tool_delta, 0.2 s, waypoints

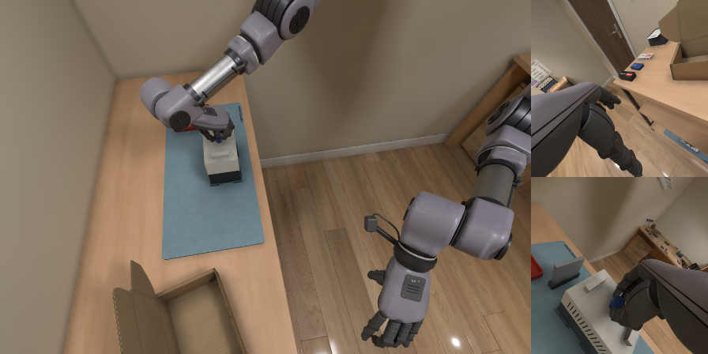R -142 597 511, 0 100 -1, 88 0 48, 18, tips 14 31 124, 22 64 125, 5 63 125, -12 43 56, -28 41 51. L 212 587 62, -9 99 -5, 23 7 97, 96, tips 15 12 123, 26 -105 124, 5 -106 125, -16 -106 122, -40 -102 103. Base. Camera 749, 0 85 53, 100 0 0

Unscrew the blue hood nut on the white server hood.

R499500499500501503486t500503499i500498499m500498499r500500500l500500500 L500500500 B500500500
